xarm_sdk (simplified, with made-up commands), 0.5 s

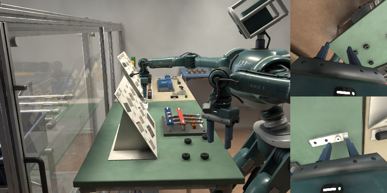R 555 -523 74, -1 1 -100, 0 -100 -1, 46. L 297 402 133, 0 0 -100, 62 -79 0, 56. Base. Camera 505 1224 493, 3 -97 -24, -100 -2 -4
right.set_servo_cartesian([554.9, -523.0, 73.9, -179.7, 0.5, -0.2])
right.set_gripper_position(359)
left.set_servo_cartesian([297.0, 402.2, 133.3, -179.9, -0.2, 38.3])
left.set_gripper_position(432)
base.move(0.0, 0.0, 0.0)

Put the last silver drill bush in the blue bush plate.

right.set_servo_cartesian([554.7, -521.4, 58.8, -179.8, 0.4, -0.2])
base.move(0.0, -0.1, 0.0)
